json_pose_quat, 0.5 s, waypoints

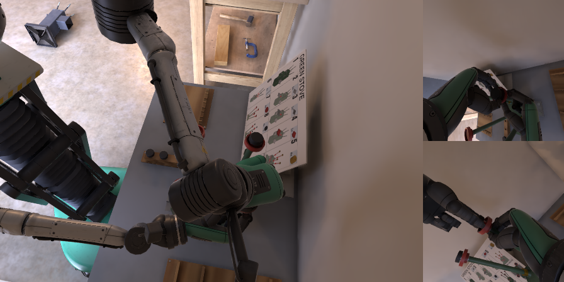R 605 159 346, 13 99 5, 97 -12 -20, 0, tips 16 46 122, 23 52 125, 5 46 121, -10 43 56, -22 42 51. L 615 142 398, -19 8 -98, -60 -80 5, 24, tips 16 -27 124, 24 -66 125, 6 -64 125, -10 -40 64, -22 -39 58. Base. Camera 633 -29 883, -26 42 -87, 84 55 2
{"right": {"position": [0.605, 0.159, 0.346], "rotation": [0.529, -0.560, -0.402, -0.494], "gripper": 0.000, "thumb": [0.016, 0.046, 0.122], "index": [0.023, 0.052, 0.125], "middle": [0.005, 0.046, 0.121], "ring": [-0.010, 0.043, 0.056], "little": [-0.022, 0.042, 0.051]}, "left": {"position": [0.615, 0.142, 0.398], "rotation": [0.006, -0.943, 0.318, 0.102], "gripper": 0.024, "thumb": [0.016, -0.027, 0.124], "index": [0.024, -0.066, 0.125], "middle": [0.006, -0.064, 0.125], "ring": [-0.010, -0.040, 0.064], "little": [-0.022, -0.039, 0.058]}, "base": [0.000, 0.000, 0.000]}

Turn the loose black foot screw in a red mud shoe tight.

{"right": {"position": [0.606, 0.151, 0.343], "rotation": [0.528, -0.562, -0.400, -0.496], "thumb": [0.022, 0.082, 0.099], "index": [0.018, 0.029, 0.112], "middle": [0.005, 0.035, 0.113]}, "left": {"position": [0.616, 0.142, 0.399], "rotation": [-0.041, -0.702, 0.705, 0.092], "gripper": 0.007, "thumb": [0.016, -0.042, 0.120], "index": [0.023, -0.058, 0.123], "middle": [0.006, -0.058, 0.123], "ring": [-0.010, -0.041, 0.062], "little": [-0.021, -0.040, 0.056]}}
